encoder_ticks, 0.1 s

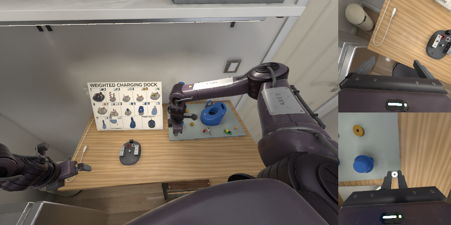R joints 91 45 -115 98 -66 -3 72, 469 -223 60, 0 0 -100, -95 33 0, 16. L joints 115 67 -131 128 -63 -15 145, 412 268 136, 24 0 -97, 0 -100 0, 110. Torso joints 864. Base. Camera 127 -32 673, 61 -26 -75, -40 -92 0
3085,2554,744,3160,1297,2019,2863,16,3360,2813,561,3502,1336,1882,3702,110,864,0,0,2048

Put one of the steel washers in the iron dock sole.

3094,2472,759,3151,1276,2034,2938,11,3361,2813,562,3502,1336,1883,3703,110,863,0,0,2048
